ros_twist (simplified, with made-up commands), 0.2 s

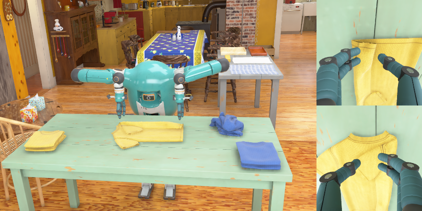R 448 -129 883, 8 0 -100, -100 1 -8, 34, tips 0 -26 146, 12 25 147, -12 25 147. L 415 240 868, 7 0 -100, 100 0 7, 35, tips 0 26 146, 12 -26 147, -12 -26 147. Base. Camera 2310 417 1661, -92 -15 -35, -15 99 -4

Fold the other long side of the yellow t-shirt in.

right_twist: {linear: {x: 0.196, y: 0.046, z: 0.023}, angular: {x: 0.03, y: 0.05, z: 0.00}}
right_gripper: {position: 0.035}
right_thumb: {thumb_x: 0.000, thumb_y: 0.000, thumb_z: 0.000}
right_index: {index_x: 0.000, index_y: 0.000, index_z: 0.000}
right_middle: {middle_x: 0.000, middle_y: 0.000, middle_z: 0.000}
left_twist: {linear: {x: 0.137, y: 0.006, z: 0.023}, angular: {x: 0.00, y: 0.09, z: 0.00}}
left_gripper: {position: 0.035}
left_thumb: {thumb_x: 0.000, thumb_y: 0.000, thumb_z: 0.000}
left_index: {index_x: 0.000, index_y: 0.000, index_z: 0.000}
left_middle: {middle_x: 0.000, middle_y: 0.000, middle_z: 0.000}
cmd_vel: {linear: {x: 0.000, y: 0.000}, angular: {z: 0.00}}
